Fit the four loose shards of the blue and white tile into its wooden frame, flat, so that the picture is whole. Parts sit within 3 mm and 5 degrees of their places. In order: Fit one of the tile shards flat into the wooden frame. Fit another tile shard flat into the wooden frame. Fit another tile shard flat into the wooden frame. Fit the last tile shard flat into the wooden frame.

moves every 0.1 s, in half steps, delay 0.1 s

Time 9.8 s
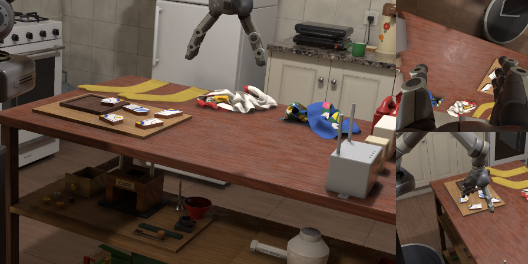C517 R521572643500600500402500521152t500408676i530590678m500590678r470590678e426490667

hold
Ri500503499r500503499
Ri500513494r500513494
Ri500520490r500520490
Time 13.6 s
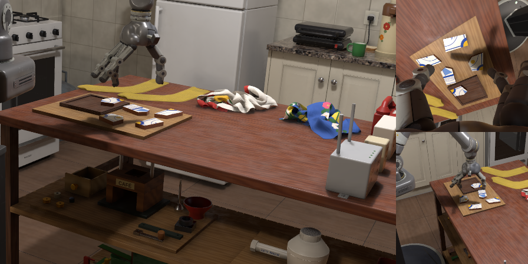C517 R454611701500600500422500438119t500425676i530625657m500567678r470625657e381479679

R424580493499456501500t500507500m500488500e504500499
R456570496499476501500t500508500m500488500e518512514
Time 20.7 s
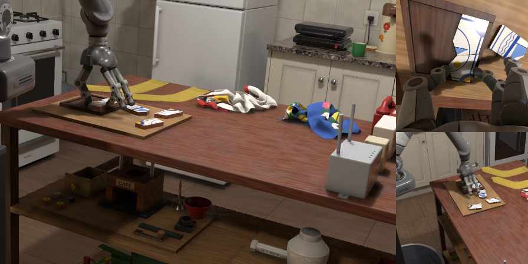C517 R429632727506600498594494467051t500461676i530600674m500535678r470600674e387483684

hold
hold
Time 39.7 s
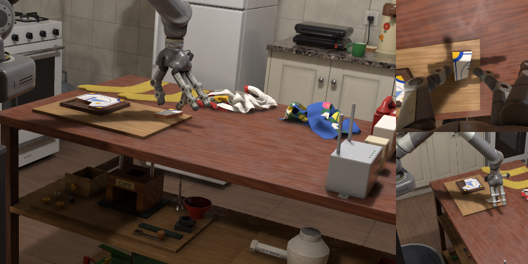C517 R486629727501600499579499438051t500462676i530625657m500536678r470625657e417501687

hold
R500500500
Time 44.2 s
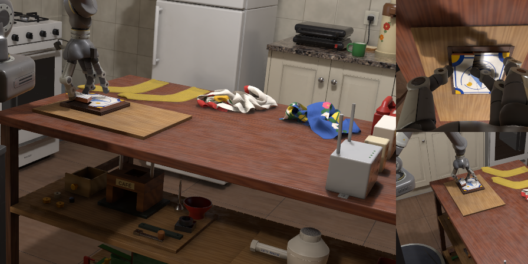C517 R411628733501600501553499585038t500468676i530599675m500530677r470599675e393480677

R496506496510498491500
R495508494512498492500
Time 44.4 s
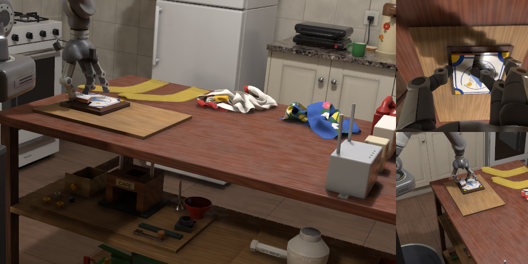C517 R411629733504600505553494585038t500468676i530599675m500530677r470599675e391479676

R496510496510500493500
R500510497507500496500
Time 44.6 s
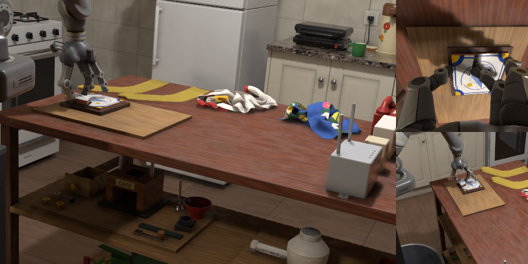C517 R411630733506599509552489584038t500468676i530599675m500530677r470599675e389478676

hold
R503502500
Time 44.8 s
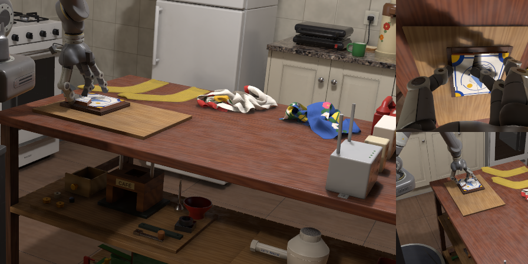C517 R411631732507599510552488584038t500468676i530599675m500530677r470599675e389478676

R504502502
hold
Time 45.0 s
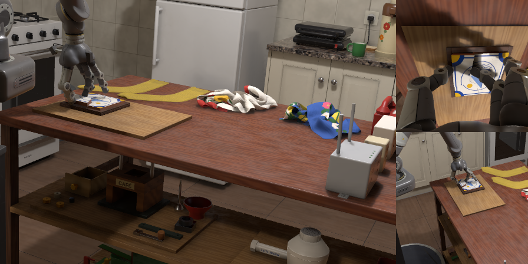C517 R411631733507599510552488584038t500468676i530599675m500530677r470599675e390478676

hold
hold
hold
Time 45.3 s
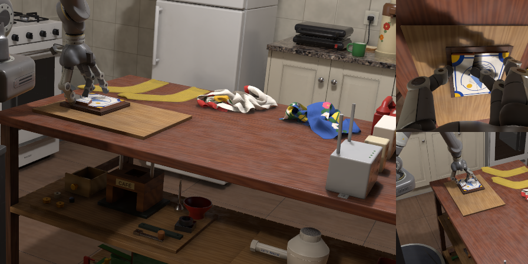C517 R411631733507599510552488584038t500468676i530599675m500530677r470599675e390478676

hold
Rt500505499m500492499
R500498500t500499500m500499500
Rt500498500m500501500
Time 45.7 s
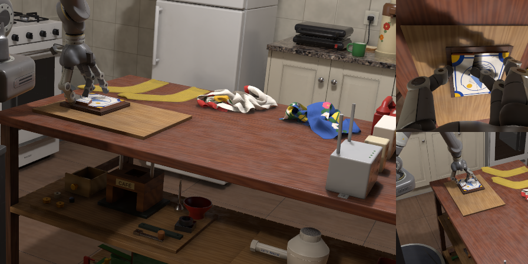C517 R411631733507599510552488584039t500468676i530599675m500530678r470599675e390478676

R500500500t500497500m500502500
Rt500495500i500503498m500505500r500503498
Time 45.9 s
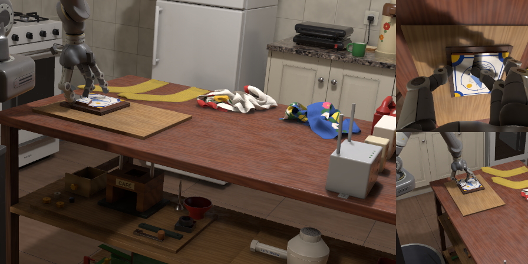C517 R411631733507599510552488584041t500466676i530599675m500530678r470599675e390478676

R501496499t500487500i500514491m500514500r500514491
R507478502499500501500t500480500i500515490m500521500r500519487
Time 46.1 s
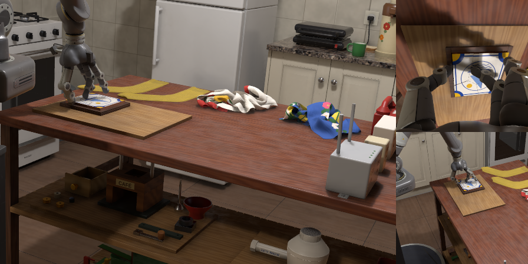C517 R411631733507599510552488584047t500463676i530601674m500534678r470601674e390478676

R517458506497500503500t500476500i500516489m500524500r500516489
R544448519491500505500i500513490r500512491
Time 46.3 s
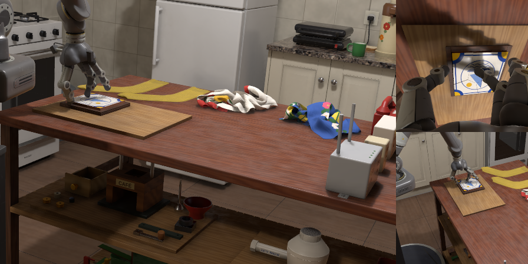C517 R412628733506599509552489584072t500452676i530612667m500547678r470614665e390477673

R568448527487502509500i500510492r500508494
R564456526487500509500
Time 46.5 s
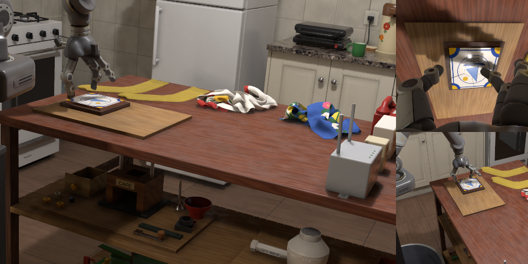C517 R418622735504600506553493585094t500440676i530620661m500558678r470621660e394477673

R544464516491500505500m500502500r500502498
R521476508
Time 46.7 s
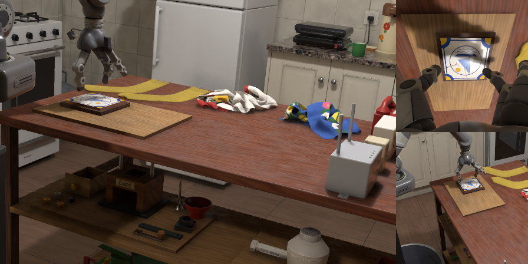C517 R425617738501600501553499585098t500438676i530624658m500560678r470623658e396478673

R506490503499500501500r500502498
Rr500504497
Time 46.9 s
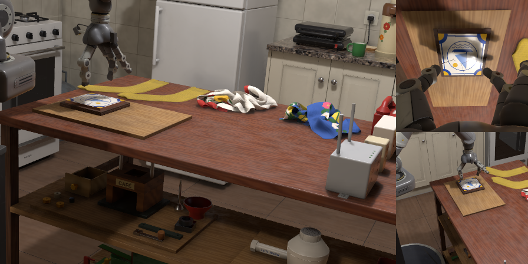C517 R426615738500600500553500585099t500438676i530624658m500560678r470622660e397478673

hold
Rr500502498
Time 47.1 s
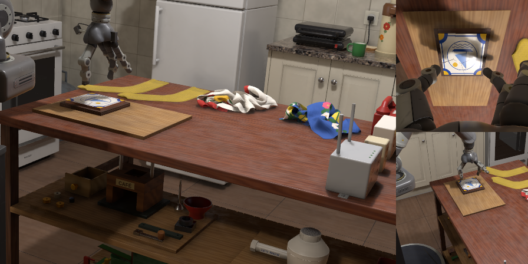C517 R426615738500600500553500585099t500438676i530624658m500560678r470624658e397478673

Ri500501499
hold
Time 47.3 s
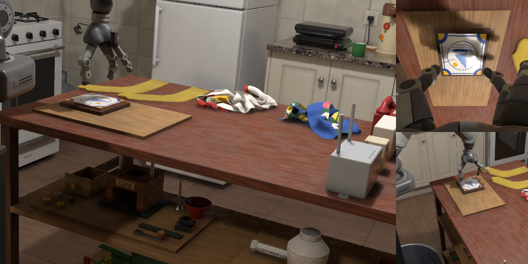C517 R426615738500600500553500585099t500438676i530624658m500560678r470625657e397478673

hold
hold
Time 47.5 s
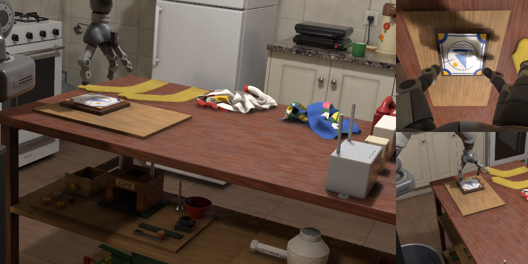C517 R426615738500600500553500585099t500438676i530625657m500560678r470625657e397478673

hold
hold
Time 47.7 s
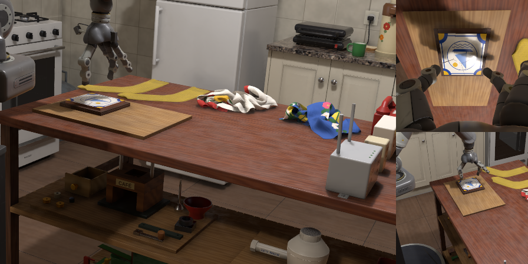C517 R426615738500600500553500585099t500438676i530625657m500560678r470625657e397478673

hold
hold
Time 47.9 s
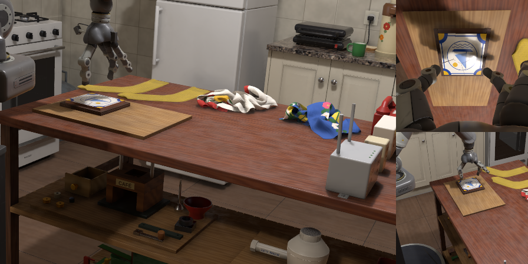C517 R426615738500600500553500585099t500438676i530625657m500560678r470625657e397478673

done
